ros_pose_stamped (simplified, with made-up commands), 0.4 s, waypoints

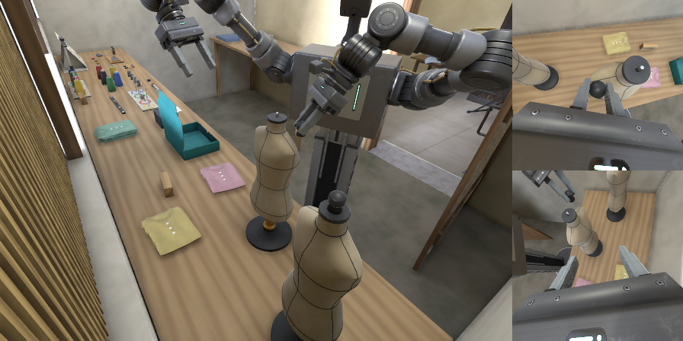R 577 -255 1360, 6 62 -78, 100 -9 0, 74. L 529 21 1245, 36 -44 -82, -77 -63 0, 27. Camera 1174 239 1582, -72 -38 -58, -49 87 2
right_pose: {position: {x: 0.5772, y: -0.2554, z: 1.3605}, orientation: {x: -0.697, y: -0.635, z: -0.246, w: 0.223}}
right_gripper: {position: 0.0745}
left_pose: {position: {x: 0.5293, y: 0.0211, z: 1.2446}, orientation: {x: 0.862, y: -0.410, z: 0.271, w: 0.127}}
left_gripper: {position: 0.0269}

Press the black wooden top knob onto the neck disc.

right_pose: {position: {x: 0.5769, y: -0.2559, z: 1.3607}, orientation: {x: -0.697, y: -0.635, z: -0.247, w: 0.223}}
left_pose: {position: {x: 0.4976, y: -0.0339, z: 1.2872}, orientation: {x: 0.865, y: -0.402, z: 0.272, w: 0.124}}
left_gripper: {position: 0.0014}
